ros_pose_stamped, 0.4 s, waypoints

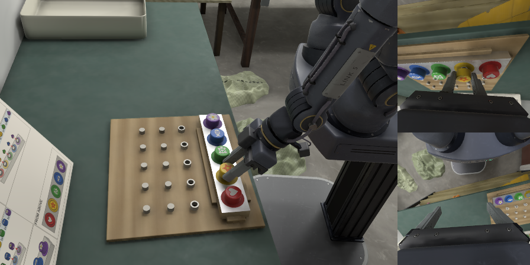R 312 -84 306, 0 0 -100, 0 100 0, 110. L 387 321 59, 56 -2 -83, 4 100 0, 35. Base. Camera 491 890 679, -4 -74 -67, -100 -2 7
right_pose: {position: {x: 0.3120, y: -0.0844, z: 0.3056}, orientation: {x: 0.000, y: -1.000, z: 0.000, w: 0.001}}
right_gripper: {position: 0.1100}
left_pose: {position: {x: 0.3867, y: 0.3214, z: 0.0587}, orientation: {x: 0.019, y: 0.956, z: -0.003, w: 0.292}}
left_gripper: {position: 0.0350}
base: {forward: 0.0000, left: 0.0000, turn_left: 0.000}

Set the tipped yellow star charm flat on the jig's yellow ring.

right_pose: {position: {x: 0.3120, y: -0.0845, z: 0.3057}, orientation: {x: 0.000, y: -1.000, z: 0.000, w: 0.000}}
left_pose: {position: {x: 0.3867, y: 0.3214, z: 0.0527}, orientation: {x: 0.019, y: 0.956, z: -0.003, w: 0.292}}
left_gripper: {position: 0.0265}
base: {forward: -0.0006, left: -0.0001, turn_left: 0.000}
